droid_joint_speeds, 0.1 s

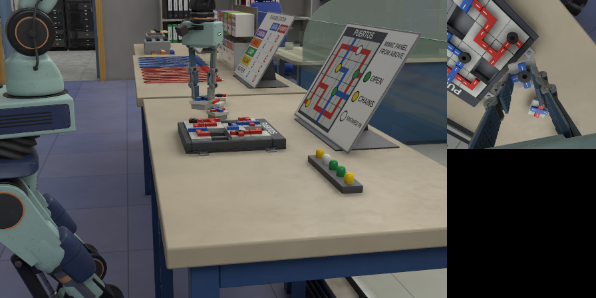R joints 2 19 0 114 0 46 -45, 457 -16 955, 0 0 -100, -67 74 0, 33. Torso joints 350. Base. Camera -114 -1401 1217, 40 88 -27, 91 -42 0

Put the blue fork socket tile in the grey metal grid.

[0.21, -0.06, -0.35, 0.11, 0.18, -0.10, 0.69, 0.83, 0.000, 0.000, 0.000, 0.00]
